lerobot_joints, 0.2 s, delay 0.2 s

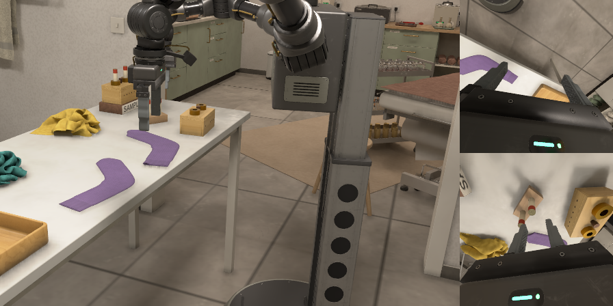R joints 104 50 -116 75 -72 23 25, 564 -445 150, -1 21 -98, -100 -1 0, 38. L joints -23 127 20 118 -66 26 138, 408 467 284, 0 0 -100, 0 100 0, 110. Torso joints 760. Base. Camera 174 1539 601, 5 -94 -34, -100 -7 5
{"right_j1.pos": 103.6, "right_j2.pos": 50.3, "right_j3.pos": -116.2, "right_j4.pos": 75.5, "right_j5.pos": -71.8, "right_j6.pos": 23.4, "right_j7.pos": 25.4, "right_grip.pos": 34, "left_j1.pos": -22.7, "left_j2.pos": 127.3, "left_j3.pos": 19.9, "left_j4.pos": 118.3, "left_j5.pos": -66.1, "left_j6.pos": 26.0, "left_j7.pos": 137.9, "left_grip.pos": 100, "t1.pos": 759.7, "forward.pos": 0.0, "left.pos": 0.0, "turn_left.pos": 0.0}

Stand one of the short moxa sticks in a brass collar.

{"right_j1.pos": 101.2, "right_j2.pos": 49.0, "right_j3.pos": -116.8, "right_j4.pos": 71.9, "right_j5.pos": -70.0, "right_j6.pos": 23.4, "right_j7.pos": 23.6, "right_grip.pos": 34, "left_j1.pos": -22.8, "left_j2.pos": 127.3, "left_j3.pos": 19.9, "left_j4.pos": 118.2, "left_j5.pos": -66.1, "left_j6.pos": 26.0, "left_j7.pos": 137.8, "left_grip.pos": 100, "t1.pos": 759.7, "forward.pos": 0.1, "left.pos": 0.0, "turn_left.pos": 0.0}
